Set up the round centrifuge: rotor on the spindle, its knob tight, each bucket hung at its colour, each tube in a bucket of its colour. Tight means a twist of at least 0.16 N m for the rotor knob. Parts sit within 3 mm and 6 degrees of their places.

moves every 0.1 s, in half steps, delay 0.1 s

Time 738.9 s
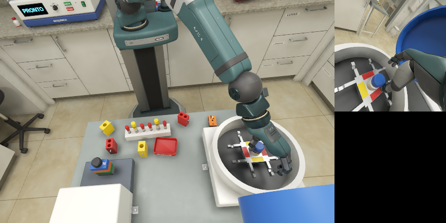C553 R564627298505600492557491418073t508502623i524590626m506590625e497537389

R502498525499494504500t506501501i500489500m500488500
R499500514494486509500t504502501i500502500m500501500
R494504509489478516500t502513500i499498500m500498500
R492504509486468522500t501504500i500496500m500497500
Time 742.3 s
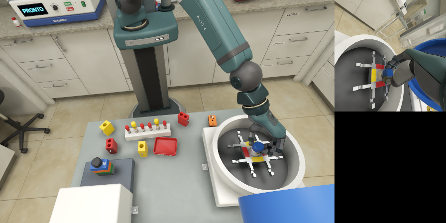C553 R562628305488598484578499437023t514528624i524564625m506567625e498534391

R493496495520536481500t505521493m499489496
R493496495518538479500
R492496497516538479500
R491496496514538478500
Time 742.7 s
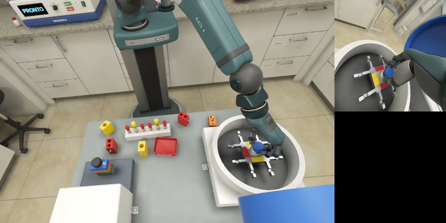C553 R562628305500600499558499418023t513528624i524564625m506568625e497534391

R491496496514538476500
R491496496510532479500t508520494
R491496496507524485500
R492496497504514491500t510520494i497489496m500488496
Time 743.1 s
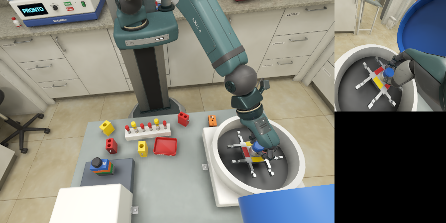C553 R562628305517598506536500407022t511529623i525564625m506568625e496533391

R492496497501508494500
Rt511520494
hold
hold
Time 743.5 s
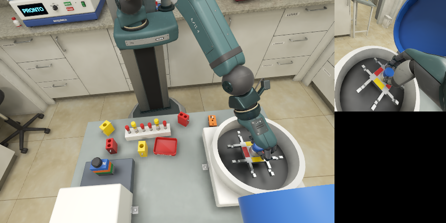C553 R562628305520598506532499405022t511529623i525565626m506568625e495532391

R492496499504514491500t512520494i497488496
R490498498506526481500
R490498498506526479500
R490498500504522480500
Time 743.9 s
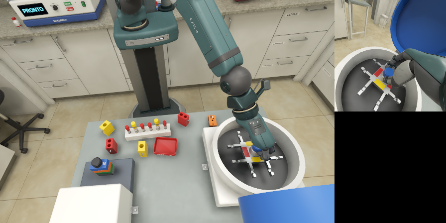C553 R561628305529595506521500402023t513529624i525565626m506568625e495531391

R492498499502514486500
R494496499501508494500t512520493i497486495
hold
hold
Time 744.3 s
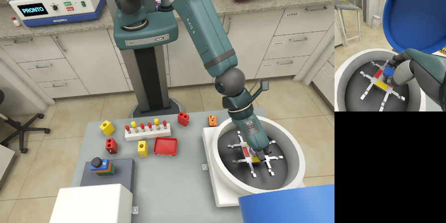C553 R561628305537593505513500401023t513529624i525566626m506567625e494530391

R494496499500502498500
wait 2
Rt507510498i498493498m500494499
R494494499t500500501i500499500m500499500
Rt500498500i500502500m500502500
Rt500496500i500504500m500504500
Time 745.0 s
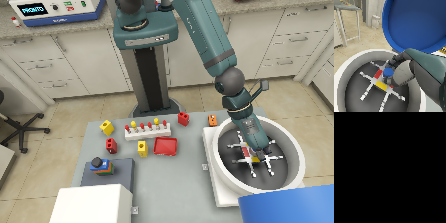C553 R561628305537593504513500401027t512527624i525568626m506569625e494530391

Rt501492499i500510499m500509499
Rt502491500i499509499m500507500
Rt502494500i499505499m500503500
R498496500t501494501i499504500m500504501
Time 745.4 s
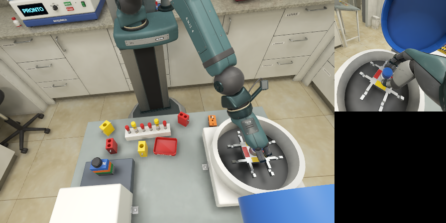C553 R561627305538593504512500401043t514519624i524577625m506576625e494530391

R491476503500500502500t501493500i500505500m500506500
R477456504
R439460509497498508500i500503500
R402478515494494513500t500498500m500501500
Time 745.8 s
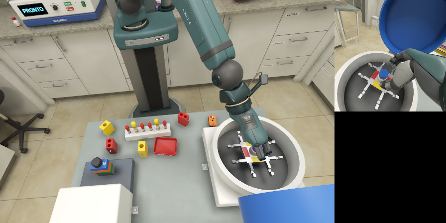C553 R554621306535594503513499401055t515512624i524582625m506582625e490523394

R385486518493494517500
R381490519493494517500
R381492519493494519500
R379494519494494521500
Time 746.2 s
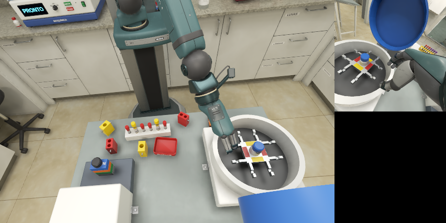C553 R528619310523597499517494402056t515511624i524582625m506582625e479512398

R379496519494492521500
R379498519494492523500
R377500518494492523500
R377502518496494524500
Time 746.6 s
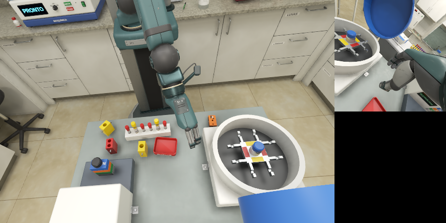C553 R502618314507600494524493403056t515511624i524582625m506582625e469505402

R377506517498496522500
R379512517498498522500
R379520517498498520500
R381528517501502518500
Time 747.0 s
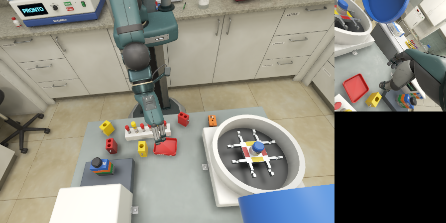C553 R476621318492599492527495404056t515511624i524582625m506582625e460502404

R394532515501504514500
R406534514500504512500
R417536511500504510500
R421538510501506508500
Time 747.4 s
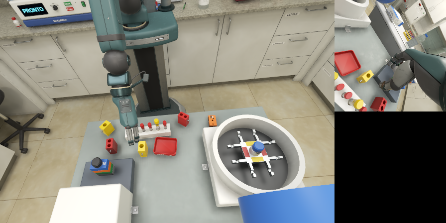C553 R455628321482598493525498403056t515511624i524582625m506582625e453503401

R423542511501508508500
R425544511501508506500
R427548511501508506500
R429548510501508506500
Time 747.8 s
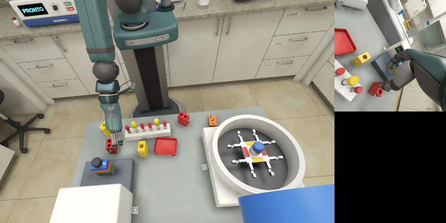C553 R439638324477597495519499402056t515511624i524582625m506582625e446508396

R439544509501508504500
R454534508500506502500
R471520505500504502500
R486508501
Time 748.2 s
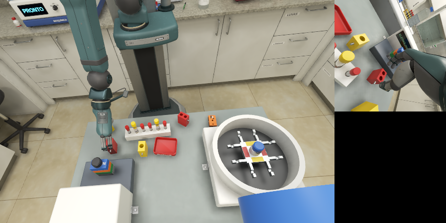C553 R429645325475597496515500401056t515511624i524582625m506582625e441513391

R494502501
hold
hold
hold
R496514497
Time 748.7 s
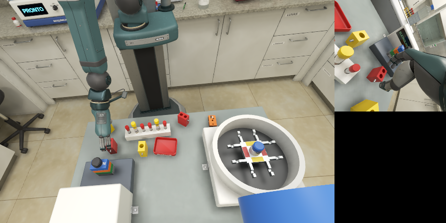C553 R429646326475597497514500401056t515511624i524582625m506582625e441514391

R497530495500502500500t500504500i500496500m500496500
R497534495t500505500i500498500m500498500
R498528498t500505500i500496500m500496500
R500518500t500505500i500495500m500495500
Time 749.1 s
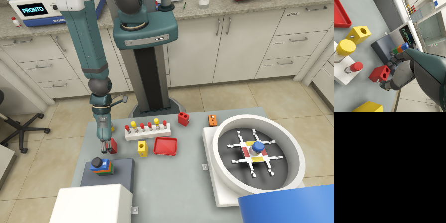C553 R428652325475597497514500401050t515515624i524579625m506580625e440519387

Rt500504500
R500502500t500504500i500495500m500495500
Rt500503500i500495500m500495500
Rt500499500i500499500m501500500
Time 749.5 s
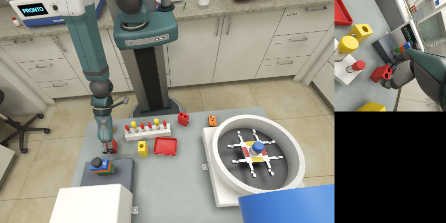C553 R428653325475597497514500401042t515518624i524574625m506574625e440519387

Rt500504500i500499500m500499500
Rt501506499
Rt501507499i499498499m499498499
R502502500i499497499m500497499
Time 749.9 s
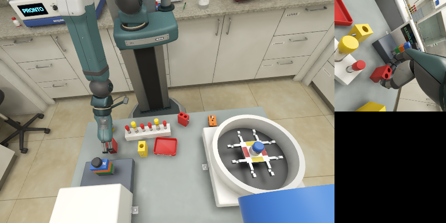C553 R428653325475597497514500401041t515519624i524575625m506575625e440519387

hold
R502500500500500500500t500505500
hold
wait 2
R498502500501508494500
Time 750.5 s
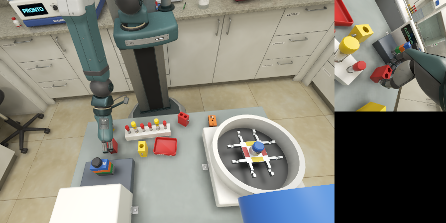C553 R428653325475597497514500401041t515519625i523574625m507574625e440519387

R498502498500516488500
R496502497500526480500
R496502499499536473500
R494502501497542469500
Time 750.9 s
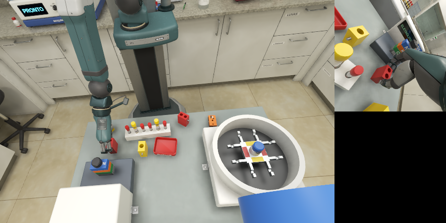C553 R428653325486599500498500400041t514519625i523574625m507574625e439520387

R494502501495546469500
R494502501492546468500
R493502503489546470500
R493502503487544469500
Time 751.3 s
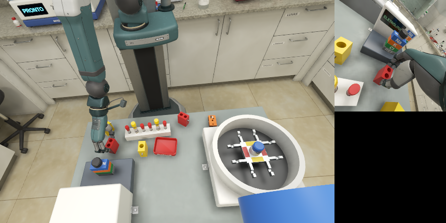C553 R428654325509599496465499407041t515519625i523574625m507574625e437520387

R495504505485542471500
R497504504486532477500
R497502504488522486500
R498500502493512493500
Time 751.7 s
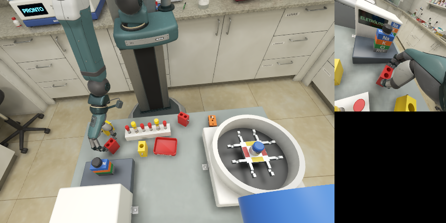C553 R428654325525595481440500420041t515518625i523574625m507574625e435521386

R498500502499506496500
hold
R500498500
hold
